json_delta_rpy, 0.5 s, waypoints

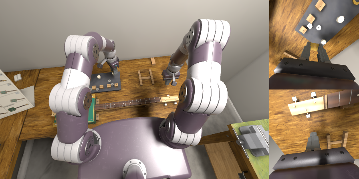R 393 -284 107, 0 0 -100, 0 100 0, 0. L 533 65 117, -1 1 -100, 88 48 0, 27. Base. Camera 8 -10 788, 47 -6 -88, -14 -99 0

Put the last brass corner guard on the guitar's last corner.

{"right": {"position": {"x": 0.0, "y": 0.3, "z": 0.1}, "rotation": {"roll": 0.1, "pitch": 0.0, "yaw": 0.0}}, "left": {"position": {"x": -0.3, "y": 0.9, "z": 0.2}, "rotation": {"roll": 0.1, "pitch": 0.0, "yaw": 0.0}, "grip": 0.00}, "base": {"forward": -10.4, "left": 66.3, "turn_left": 0.0}}
